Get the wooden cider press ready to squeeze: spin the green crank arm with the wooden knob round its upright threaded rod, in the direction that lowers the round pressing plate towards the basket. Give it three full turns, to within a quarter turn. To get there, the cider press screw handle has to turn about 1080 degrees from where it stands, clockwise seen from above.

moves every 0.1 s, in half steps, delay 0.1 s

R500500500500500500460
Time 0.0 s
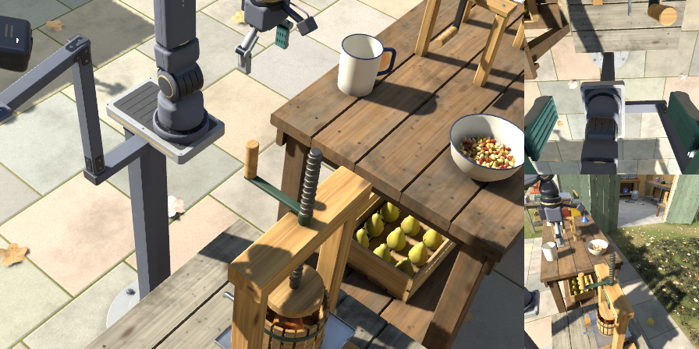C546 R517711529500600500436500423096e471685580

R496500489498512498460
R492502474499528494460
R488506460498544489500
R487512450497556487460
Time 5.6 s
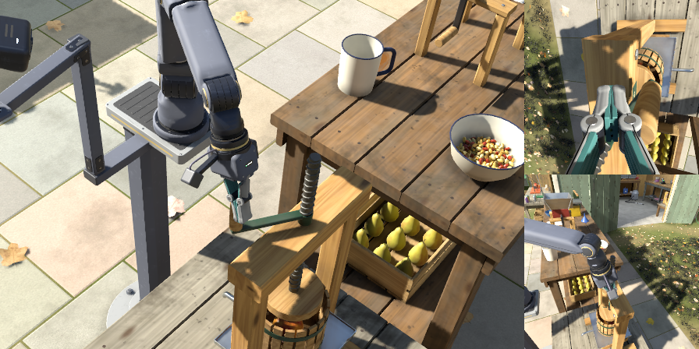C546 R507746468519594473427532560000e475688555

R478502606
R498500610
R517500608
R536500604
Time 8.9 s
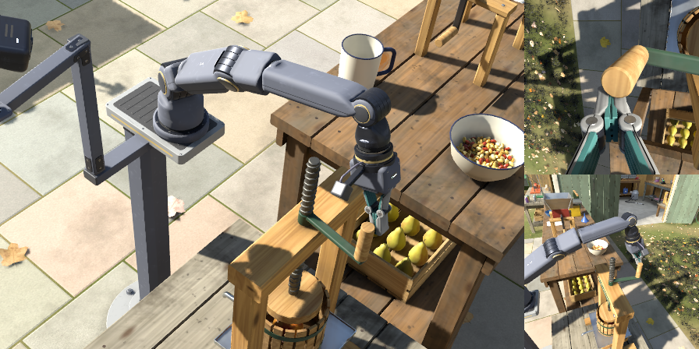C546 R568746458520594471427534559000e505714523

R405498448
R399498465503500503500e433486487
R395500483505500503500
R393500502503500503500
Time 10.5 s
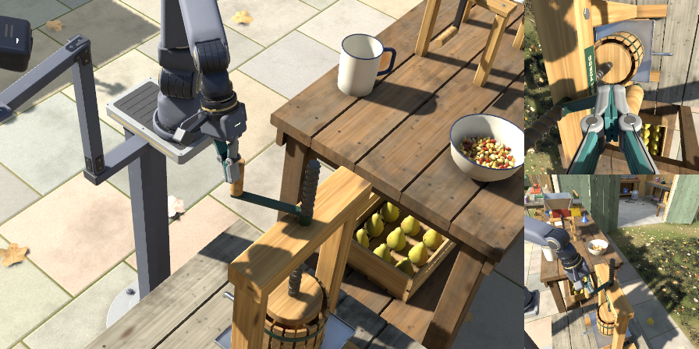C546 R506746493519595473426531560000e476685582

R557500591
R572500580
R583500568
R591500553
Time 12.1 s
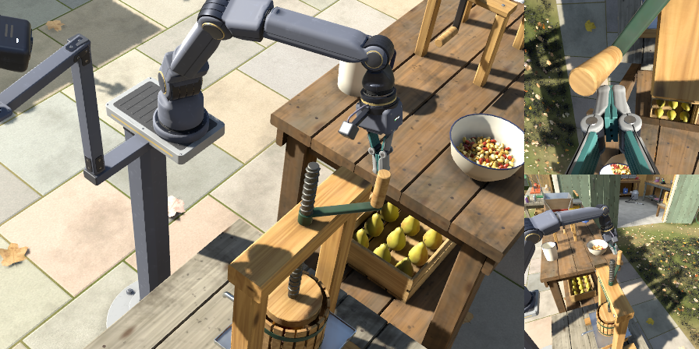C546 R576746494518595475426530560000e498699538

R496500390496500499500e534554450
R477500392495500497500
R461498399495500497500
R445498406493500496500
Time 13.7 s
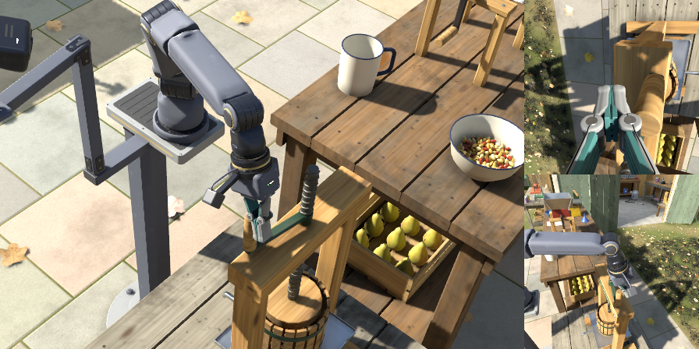C546 R515746457519595474426531559000e471693542

R448502595e519456617
R467502601e525468616
R484500607
R502500609
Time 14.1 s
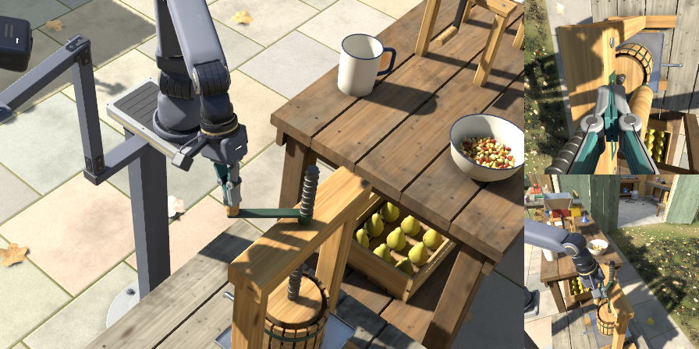C546 R505746478519595473426532559000e475685569

R514500602e507496596
R523500581e496502571
R522500556502500500500
R512502529
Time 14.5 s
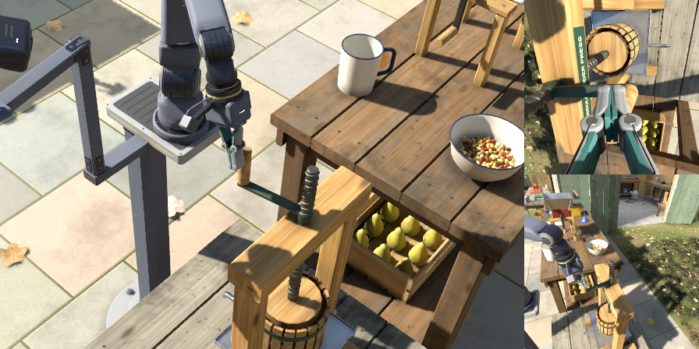C546 R508746498519595473426531559000e476685586

hold
hold
hold
R497476503500500500540
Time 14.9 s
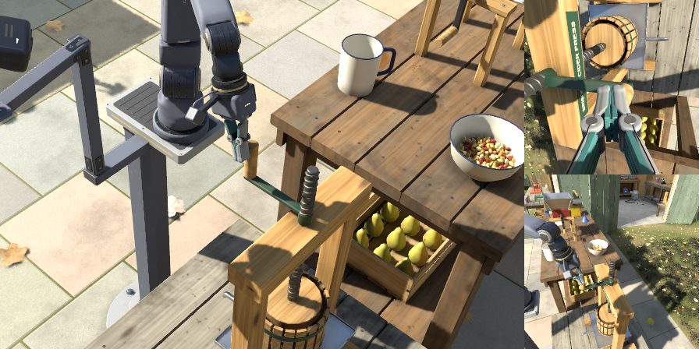C546 R509746501519595474426531560000e476685586

R493450513500500500540
R481440529500500500540
R470442542500500500540
R459452554500500500540
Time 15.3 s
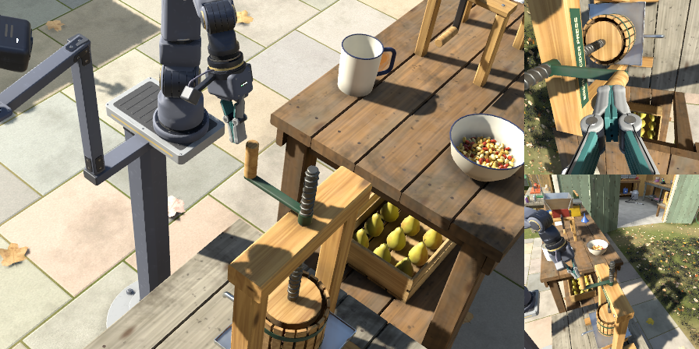C546 R505734507519595474426531560002e476686594

R455468562500500500540
R460480559502500500540
R467488546502500500540
R482496527502500502540
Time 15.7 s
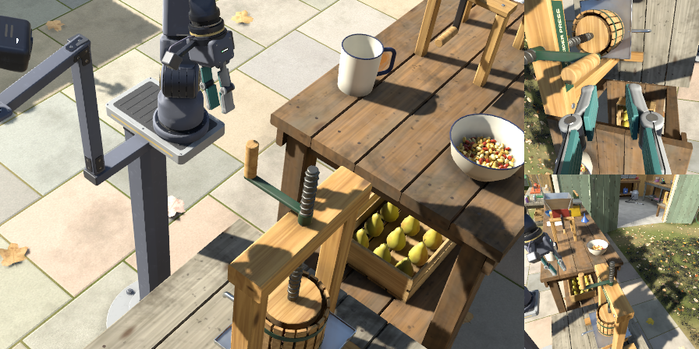C546 R496728519519595474426531560036e475690606

R494500507502500502540
R500502500500500500540
R500502500500500500540
R500500500500500500534
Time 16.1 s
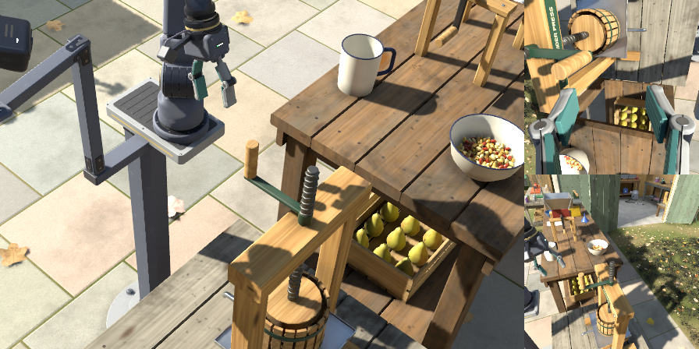C546 R495729520518595474426531560071e475690607

hold
hold
hold
hold
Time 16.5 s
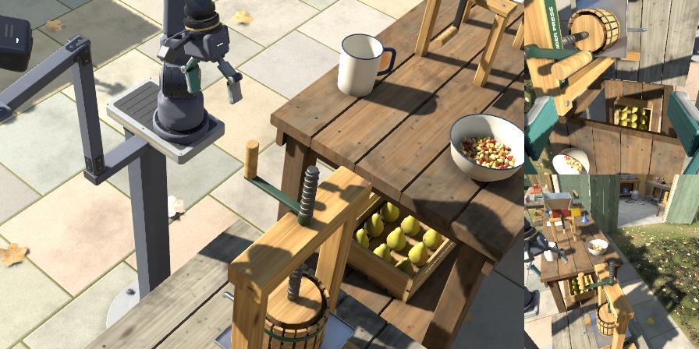C546 R495728520519595474426531560096e475690607

hold
hold
hold
hold
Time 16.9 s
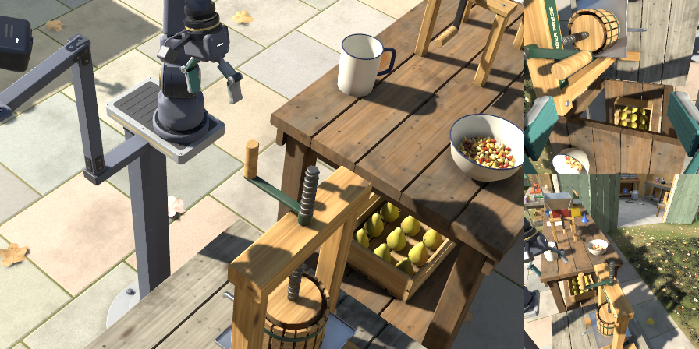C546 R495728520519595474426531560096e475690607

hold
hold
hold
hold
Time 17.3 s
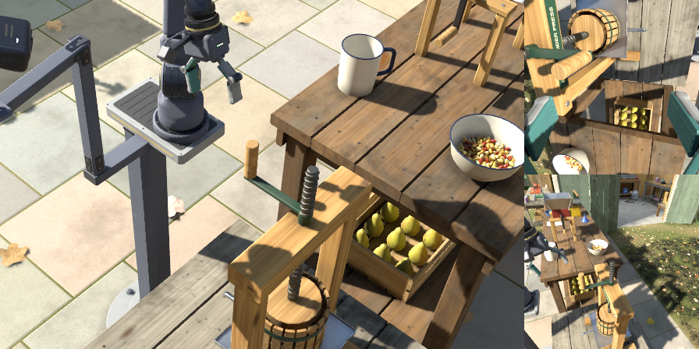C546 R495728520519595474426531560096e475690607

done
